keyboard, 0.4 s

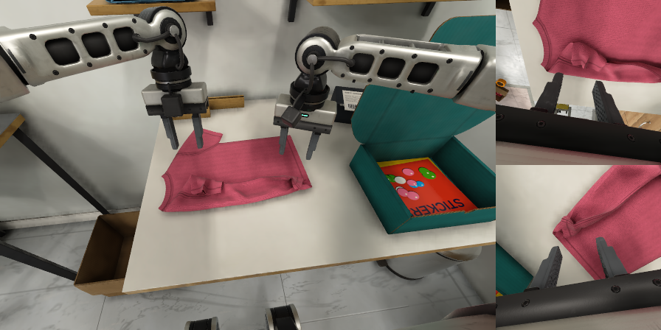R 110 351 336, -1 99 -10, -96 2 29, 50. L -133 325 337, 3 97 -26, 100 -2 4, 44. Base. Head -8 50. Camera 1247, 0 77 64, 100 0 0

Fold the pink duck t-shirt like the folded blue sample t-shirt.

R> d3 f9 s5 i2 e15 l1 z4
